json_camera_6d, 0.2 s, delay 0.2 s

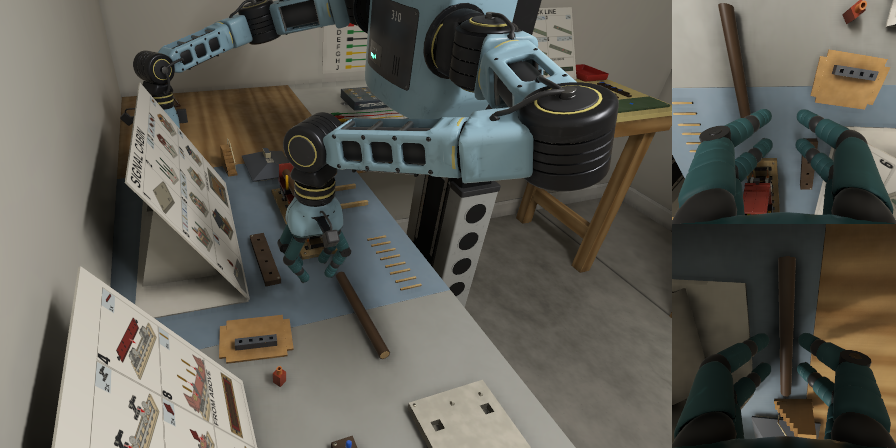R -405 -156 1119, -1 87 50, -35 -47 81, 30, tips 19 -23 131, 19 23 131, -19 23 131, -19 -23 131. L -36 68 749, -4 81 58, -95 15 -28, 25, tips 19 21 131, 19 -21 131, -19 -21 131, -19 22 131. Base. Camera 588, 4 -82 -58
{"right": {"position": [-0.405, -0.156, 1.119], "rotation": [-0.937, 0.169, -0.305, -0.348, -0.472, 0.810], "gripper": 0.030, "thumb": [0.019, -0.023, 0.131], "index": [0.019, 0.023, 0.131], "middle": [-0.019, 0.023, 0.131], "ring": [-0.019, -0.023, 0.131]}, "left": {"position": [-0.036, 0.068, 0.749], "rotation": [0.314, 0.559, -0.767, -0.949, 0.153, -0.277], "gripper": 0.025, "thumb": [0.019, 0.021, 0.131], "index": [0.019, -0.021, 0.131], "middle": [-0.019, -0.021, 0.131], "ring": [-0.019, 0.022, 0.131]}, "base": [0.000, 0.000, 0.000]}

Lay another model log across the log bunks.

{"right": {"position": [-0.405, -0.146, 1.126], "rotation": [-0.941, 0.164, -0.296, -0.338, -0.474, 0.813], "gripper": 0.029, "thumb": [0.019, -0.023, 0.131], "index": [0.019, 0.023, 0.131], "middle": [-0.019, 0.023, 0.131], "ring": [-0.019, -0.024, 0.131]}, "left": {"position": [-0.036, 0.068, 0.749], "rotation": [0.314, 0.559, -0.767, -0.949, 0.153, -0.277], "gripper": 0.025, "thumb": [0.019, 0.020, 0.131], "index": [0.019, -0.021, 0.131], "middle": [-0.019, -0.021, 0.131], "ring": [-0.019, 0.021, 0.132]}, "base": [0.000, 0.000, 0.000]}
